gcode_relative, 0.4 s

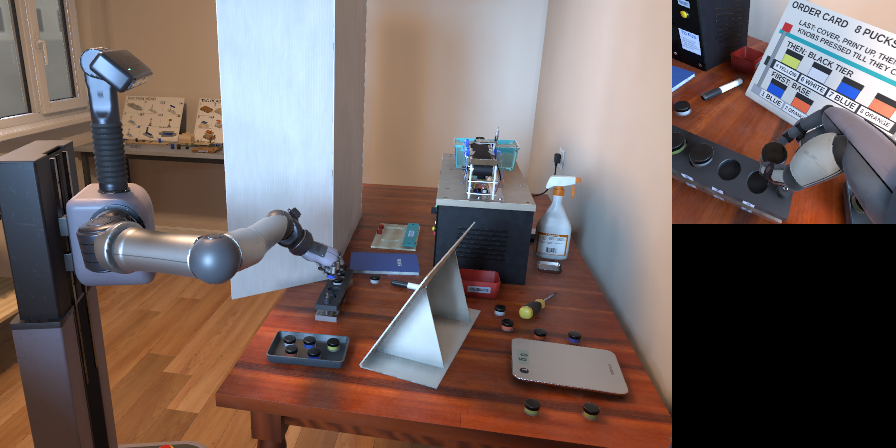R 547 10 119, 21 48 -85, 92 -40 0, 13, tips 13 21 104, 13 56 105, 5 37 53, -8 34 48. Base. Camera 419 -1288 676, 10 94 -32, 99 -10 1

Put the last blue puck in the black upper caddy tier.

G91 G1 X5.3 Y22.8 Z-45.1 A0.0 B0.0 C0.0 S0.0
M100 (ring) -1.0 0.9 -0.9
